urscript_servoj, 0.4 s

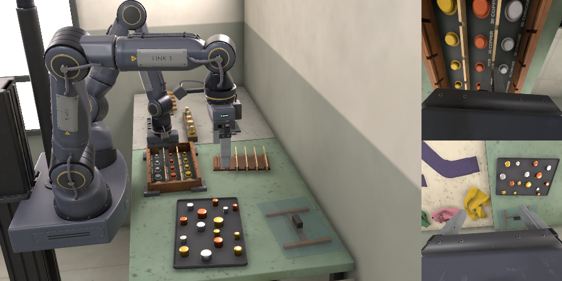R joints -1 10 -10 77 -18 89 -10, 427 -370 364, 0 0 -100, 0 100 0, 110. L joints -14 32 -18 137 -43 17 131, 301 205 40, 0 1 -100, -100 0 0, 3. Torso joints 577. Base. Camera 291 -1314 840, 11 90 -43, 99 -13 -3
servoj([-0.0121, 0.1736, -0.1832, 1.3511, -0.3135, 1.5603, -0.1733]) # right
rq_move(0) # right
servoj([-0.2414, 0.5514, -0.3098, 2.3893, -0.7516, 0.2887, 2.2799]) # left
rq_move(248) # left
set_torso([0.577])
set_base([0.000, 0.000, 0.0000])

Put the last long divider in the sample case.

servoj([-0.0124, 0.1749, -0.1831, 1.3485, -0.3133, 1.5622, -0.1732]) # right
servoj([-0.2368, 0.5578, -0.3106, 2.3884, -0.7491, 0.2796, 2.2760]) # left
rq_move(255) # left
